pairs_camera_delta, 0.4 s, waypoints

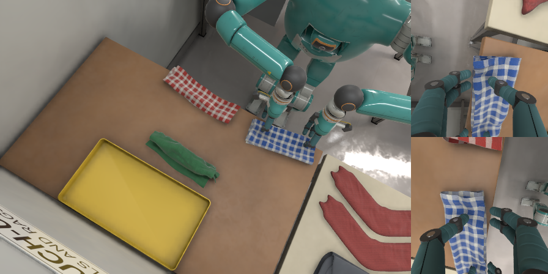R 214 -53 917, -11 45 88, 33 -82 46, 37, tips 0 -28 146, 12 26 147, -12 26 147. L 360 4 911, -13 47 87, -33 81 -49, 29, tips 0 24 146, 12 -23 147, -12 -23 147. Base. Camera 1669, 7 -32 -95

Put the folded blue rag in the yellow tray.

R: position x=+2 y=-7 z=+1 rotation rx=+0.6 ry=+0.3 rz=+1.0 grip=+13 thumb thumb_x=+0 thumb_y=-6 thumb_z=+0 index index_x=+0 index_y=+7 index_z=+0 middle middle_x=+0 middle_y=+7 middle_z=+0 | L: position x=+3 y=-4 z=+0 rotation rx=-0.7 ry=+0.2 rz=+0.6 grip=+7 thumb thumb_x=+0 thumb_y=+3 thumb_z=+0 index index_x=+0 index_y=-3 index_z=+0 middle middle_x=+0 middle_y=-4 middle_z=+0
